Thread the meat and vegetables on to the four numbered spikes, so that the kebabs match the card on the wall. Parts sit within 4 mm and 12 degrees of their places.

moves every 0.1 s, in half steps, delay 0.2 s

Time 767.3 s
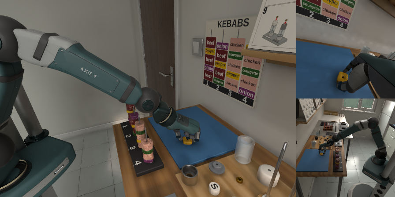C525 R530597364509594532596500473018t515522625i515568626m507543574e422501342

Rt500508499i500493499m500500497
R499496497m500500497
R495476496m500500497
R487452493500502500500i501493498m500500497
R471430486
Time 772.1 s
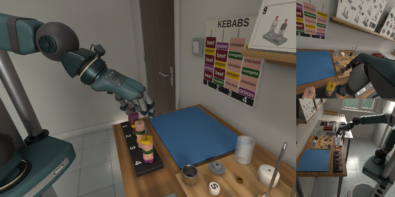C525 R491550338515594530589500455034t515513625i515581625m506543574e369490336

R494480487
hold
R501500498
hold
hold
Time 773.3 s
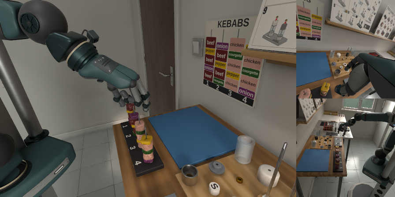C525 R489544334516594529588500452034t515513625i515581625m506543574e366490337

done
